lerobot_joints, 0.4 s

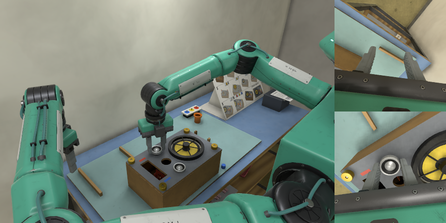R joints 108 -6 -104 78 -69 79 99, 541 166 151, 0 0 -100, -35 -94 0, 39. L joints 110 63 -100 88 99 -99 -42, 603 464 222, 0 -1 -100, 92 40 0, 56. Torso joints 547. Base. Camera 15 618 716, 62 -59 -51, -69 -72 0
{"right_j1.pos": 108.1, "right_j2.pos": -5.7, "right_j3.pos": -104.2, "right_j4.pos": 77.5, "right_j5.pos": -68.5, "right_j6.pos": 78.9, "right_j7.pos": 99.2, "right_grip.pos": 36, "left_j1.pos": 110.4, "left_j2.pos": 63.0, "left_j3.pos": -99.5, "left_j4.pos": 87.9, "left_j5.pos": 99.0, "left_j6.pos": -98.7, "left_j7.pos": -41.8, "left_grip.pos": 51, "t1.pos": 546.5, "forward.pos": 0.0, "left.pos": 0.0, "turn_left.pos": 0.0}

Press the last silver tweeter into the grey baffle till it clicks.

{"right_j1.pos": 107.2, "right_j2.pos": -5.8, "right_j3.pos": -104.8, "right_j4.pos": 77.5, "right_j5.pos": -69.2, "right_j6.pos": 78.2, "right_j7.pos": 99.2, "right_grip.pos": 27, "left_j1.pos": 110.4, "left_j2.pos": 63.0, "left_j3.pos": -99.5, "left_j4.pos": 87.8, "left_j5.pos": 99.0, "left_j6.pos": -98.7, "left_j7.pos": -41.8, "left_grip.pos": 51, "t1.pos": 546.5, "forward.pos": 0.1, "left.pos": -0.1, "turn_left.pos": 0.0}
